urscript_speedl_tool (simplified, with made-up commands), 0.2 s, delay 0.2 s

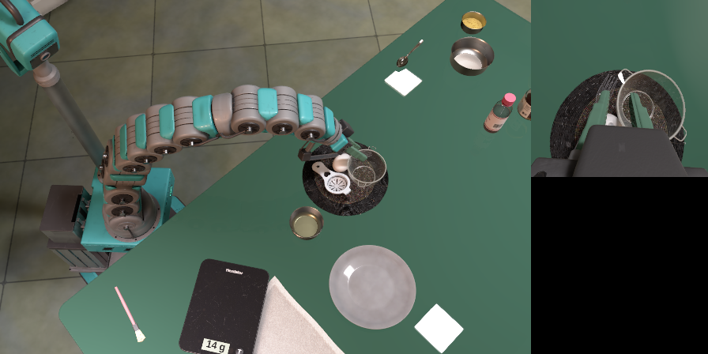R 196 1138 662, 59 81 8, 36 -17 -92, 26. Camera 1945, -3 89 46, 100 4 0

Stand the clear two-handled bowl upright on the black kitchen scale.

speedl(in_tool([0.000, 0.000, 0.000, 0.00, 0.00, 0.00]), a=5)
rq_move(236)
